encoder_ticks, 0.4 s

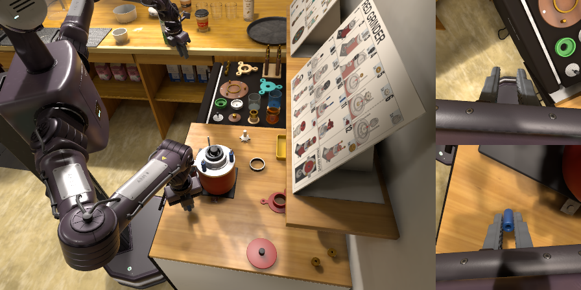R joints 112 76 -130 130 -72 -8 -132, 329 -299 32, 0 0 -100, 100 6 0, 14. L joints 142 59 -141 105 -76 14 -22, 488 370 196, 15 8 -99, 50 -87 1, 23. Torso joints 774. Base. Camera 356 -767 856, 14 64 -76, 95 -29 -7
3324,2909,566,3526,1228,1960,543,14,3669,2714,448,3246,1182,2205,1801,23,774,0,0,2048

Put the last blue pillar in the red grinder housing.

3337,2916,576,3535,1210,1971,549,0,3669,2715,447,3247,1181,2204,1801,23,774,0,0,2048
